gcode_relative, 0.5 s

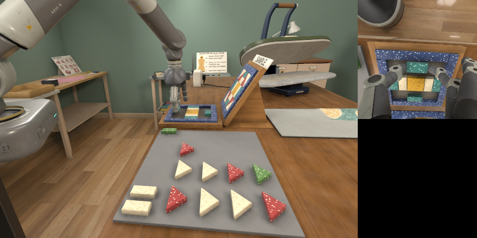R 613 260 53, 1 0 -100, 42 91 1, 52, tips 0 -39 176, 30 111 167, 0 36 178, -30 111 168. Base. Camera 365 -609 340, 26 89 -36, 95 -30 -4

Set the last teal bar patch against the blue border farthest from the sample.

G91 G1 X-0.7 Y0.1 Z-13.6 A0.0 B0.0 C-0.5 S37.1
M100 (thumb) 0.0 -1.1 0.6
M100 (index) 0.0 3.8 -2.8
M100 (middle) 0.0 1.2 0.6
M100 (ring) 0.0 3.1 -2.7
